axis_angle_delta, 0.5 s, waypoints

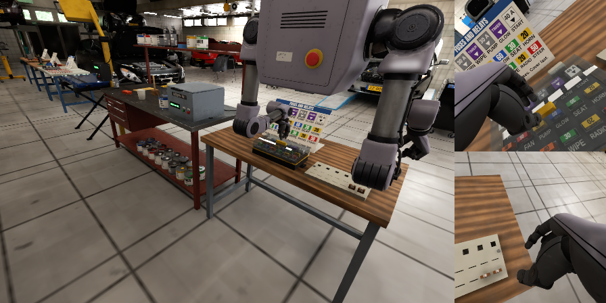R 355 -282 249, -1 39 -92, 72 -64 -28, 23, tips 15 20 124, 23 73 125, 5 43 74, -11 40 66, -27 38 59. L 422 263 134, 3 -1 -100, -100 5 -3, 20, tips 15 -29 124, 22 -64 125, 5 -64 125, -12 -63 122, -31 -60 109. Base. Camera -675 -312 631, 65 61 -46, 70 -71 4

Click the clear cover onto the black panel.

right position: 0.0 0.0 0.0; gripper: 2.4; thumb: 0.0 0.0 0.0; index: 0.0 0.0 0.0; middle: 0.0 0.0 0.1; ring: 0.0 0.0 0.1; little: 0.0 0.0 0.0
left position: -4.8 -0.1 9.5; rotation: -0.43 0.87 -0.24 0.1; gripper: 5.9; thumb: 0.0 1.9 0.1; index: 0.2 -2.1 0.0; middle: 0.0 -2.1 0.0; ring: -0.2 -2.2 0.0; little: -0.5 -2.3 0.0
base: 0.0 0.0 0.0
